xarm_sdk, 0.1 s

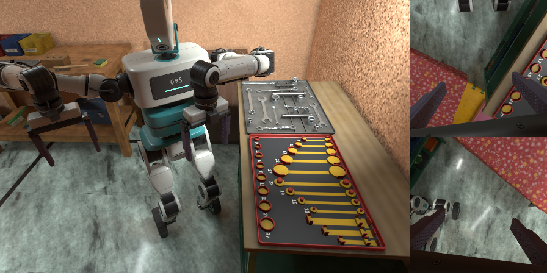R 299 -412 258, 0 0 -100, 0 -100 0, 128. L 460 -22 240, -1 -3 -100, -13 99 -3, 128. Base. Camera 1028 -267 787, -72 30 -63, 43 90 -5
right.set_servo_cartesian([298.6, -411.6, 258.2, 180.0, -0.1, 0.0])
right.set_gripper_position(850)
left.set_servo_cartesian([460.1, -21.9, 240.4, -178.4, -0.6, -172.8])
left.set_gripper_position(850)
base.move(0.0, 0.0, 0.0)

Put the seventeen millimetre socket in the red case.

right.set_servo_cartesian([298.6, -411.4, 258.2, 180.0, -0.1, 0.0])
left.set_servo_cartesian([479.7, 12.8, 239.9, -177.1, -0.9, -165.7])
base.move(-0.2, 0.0, 0.0)
